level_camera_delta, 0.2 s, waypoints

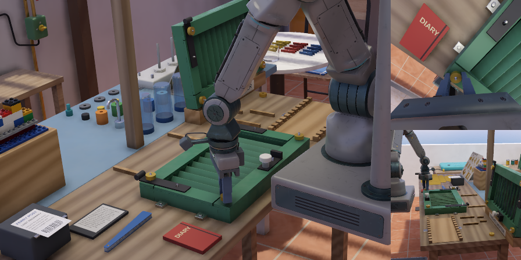R 26 764 1356, 0 100 0, -18 0 98, 25. Base. Camera 1608, -2 40 92, 100 6 0

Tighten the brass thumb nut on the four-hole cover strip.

R501500499500558500475 B500500500
